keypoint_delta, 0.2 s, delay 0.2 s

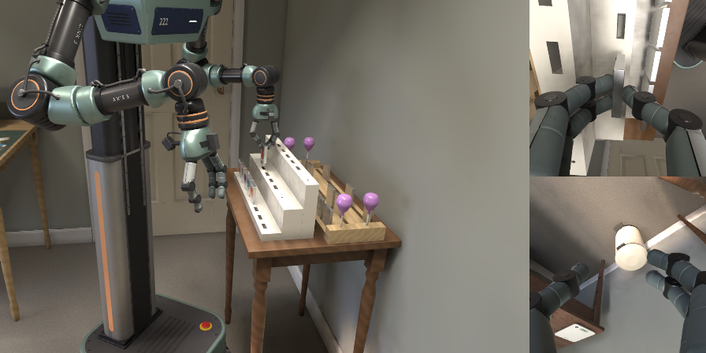R -96 365 788, 19 98 -8, 39 0 92, 56, tips 0 -37 145, 12 36 146, -12 36 146. L 25 440 1419, 4 100 1, -97 4 -22, 5, tips 0 12 145, 12 -11 147, -12 -11 147. Base. Camera 630, 2 37 93, 100 -6 0

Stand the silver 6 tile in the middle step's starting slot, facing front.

R500500500498500496502500504t500500500i500500500m500500500 L499508502509500500499500498t500489495i500508497m500508497 B500500500
